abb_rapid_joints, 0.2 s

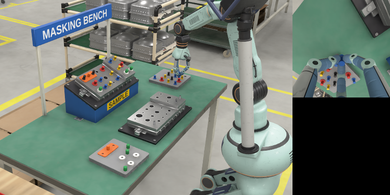R joints 20 5 110 4 55 -43, 380 -138 130, 0 -1 -100, 93 36 0, 8, tips 0 -11 146, 11 6 146, -10 6 146. Torso joints 169. Base. Camera -379 1573 949, 43 -77 -46, -86 -51 4
MoveAbsJ [20.0,4.6,109.6,4.1,55.4,-42.8], vmax, fine, tool0;
g_MoveTo 7.7;
Set_thumb [0.0,-10.7,146.2];
Set_index [10.8,6.4,146.0];
Set_middle [-10.4,6.5,145.9];
Set_torso [168.7];
Set_base [0.0,0.0,0.0];

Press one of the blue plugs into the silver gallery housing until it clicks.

MoveAbsJ [13.6,1.1,114.0,3.4,54.6,-42.2], vmax, fine, tool0;
g_MoveTo 0.0;
Set_thumb [0.0,-3.8,142.6];
Set_index [0.5,0.8,140.6];
Set_middle [-0.3,0.8,140.6];
Set_base [-0.1,0.2,0.0];
